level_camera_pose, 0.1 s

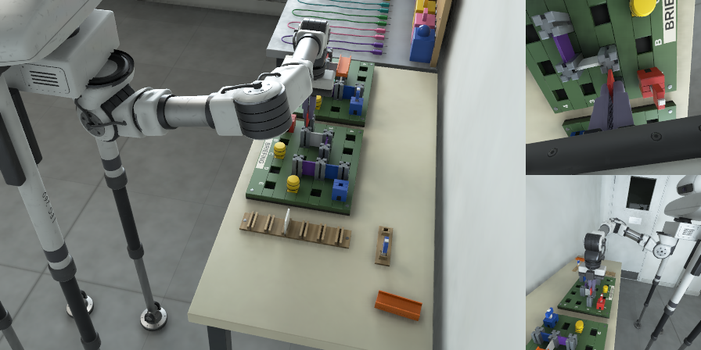R 116 883 1170, 0 100 0, -97 0 22, 3. Base. Camera 1807, 0 69 73, 100 0 0
R529721542500600500403500522003 B500500500

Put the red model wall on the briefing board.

R529724542500600500403500522000
